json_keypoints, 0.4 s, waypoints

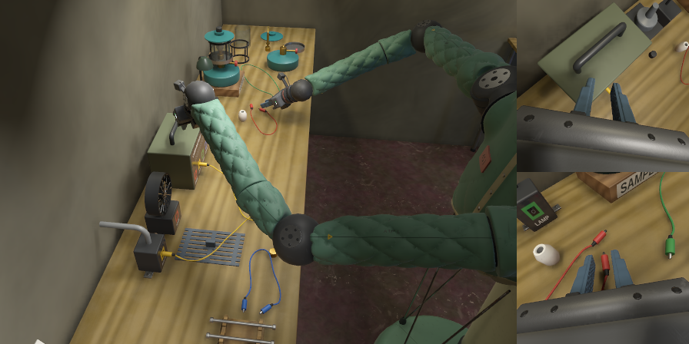R 767 -791 46, 73 -37 -57, -46 -89 0, 26. L 968 -308 246, 34 -48 -81, -81 -58 0, 26. Base. Camera 604 817 1037, 9 -75 -65, -99 -12 0
{"right": {"points": [679.8, -745.7, 114.5, 777.7, -770.0, 45.5, 756.6, -811.1, 45.5]}, "left": {"points": [926.8, -251.0, 342.5, 949.6, -321.7, 245.6, 986.8, -295.2, 245.7]}, "base": [0.0, 0.0, 0.000]}

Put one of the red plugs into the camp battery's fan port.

{"right": {"points": [688.5, -749.1, 85.8, 786.5, -773.4, 16.9, 765.3, -814.4, 16.8]}, "left": {"points": [927.6, -250.6, 341.8, 950.4, -321.4, 244.8, 987.5, -294.9, 245.0]}, "base": [-0.1, 0.0, 0.000]}
